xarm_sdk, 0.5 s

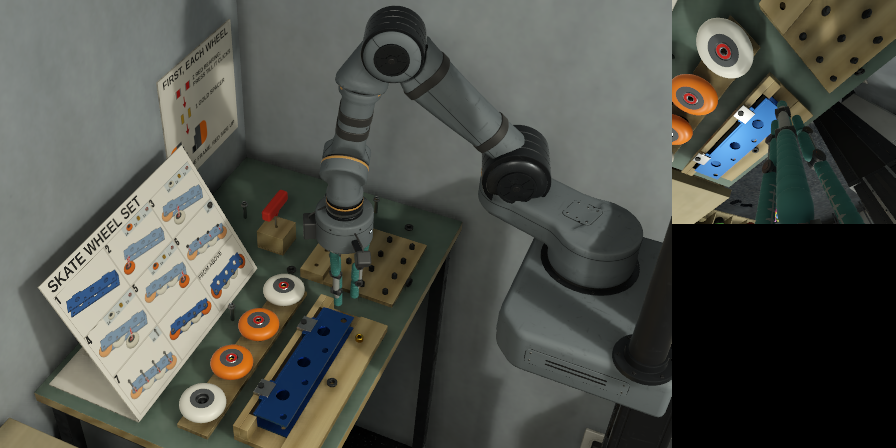R 468 42 93, -1 0 -100, -2 -100 0, 26. Base. Camera -27 1135 1304, 32 -68 -66, -90 -43 1
arm.set_servo_cartesian([467.9, 42.1, 92.7, 180.0, 0.3, -1.4])
arm.set_gripper_position(171)
base.move(0.0, 0.0, 0.0)

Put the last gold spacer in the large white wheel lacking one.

arm.set_servo_cartesian([424.1, 70.2, 73.7, 179.7, 0.4, -22.6])
